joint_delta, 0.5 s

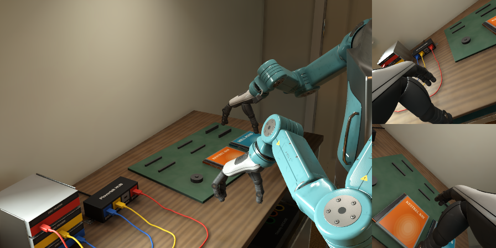R joints 43 39 -51 130 17 -115 80, 435 -219 140, -1 -4 -100, 88 -47 1, 96, tips 15 -15 121, 21 109 123, 4 109 124. L joints 45 51 -60 135 30 -83 65, 399 163 115, -6 -7 -100, -99 13 6, 76, tips 15 -1 124, 21 -92 126, 4 -93 125. Torso joints 310. Base. Camera 337 1021 678, 20 -90 -39, -98 -21 -3

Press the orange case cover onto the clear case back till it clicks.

R724594303574696499696500t500499500i500499499m500500500 L501500500501500499500499t500499500i500500500m500501500 B500500500
